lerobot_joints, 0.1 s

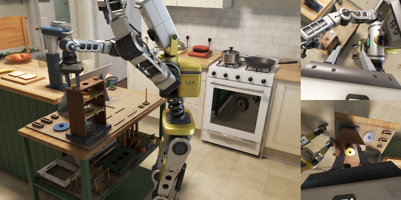R joints 104 -15 -89 33 -84 105 -34, 520 55 331, -1 -10 -99, 99 -14 0, 39. L joints 139 39 -74 77 151 -107 -23, 284 120 656, -7 -57 -82, -99 13 0, 60. Torso joints 480. Base. Camera 130 1378 804, 0 -92 -38, -100 0 1
{"right_j1.pos": 104.3, "right_j2.pos": -15.2, "right_j3.pos": -88.6, "right_j4.pos": 32.8, "right_j5.pos": -83.8, "right_j6.pos": 105.2, "right_j7.pos": -33.7, "right_grip.pos": 36, "left_j1.pos": 139.4, "left_j2.pos": 38.7, "left_j3.pos": -74.4, "left_j4.pos": 77.1, "left_j5.pos": 150.6, "left_j6.pos": -107.4, "left_j7.pos": -22.9, "left_grip.pos": 54, "t1.pos": 480.1, "forward.pos": 0.0, "left.pos": 0.0, "turn_left.pos": 0.0}

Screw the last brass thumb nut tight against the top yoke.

{"right_j1.pos": 104.1, "right_j2.pos": -12.2, "right_j3.pos": -87.5, "right_j4.pos": 38.8, "right_j5.pos": -84.4, "right_j6.pos": 102.9, "right_j7.pos": -57.2, "right_grip.pos": 36, "left_j1.pos": 139.4, "left_j2.pos": 38.6, "left_j3.pos": -74.4, "left_j4.pos": 77.0, "left_j5.pos": 150.6, "left_j6.pos": -107.4, "left_j7.pos": -22.9, "left_grip.pos": 54, "t1.pos": 480.1, "forward.pos": 0.0, "left.pos": 0.0, "turn_left.pos": 0.0}
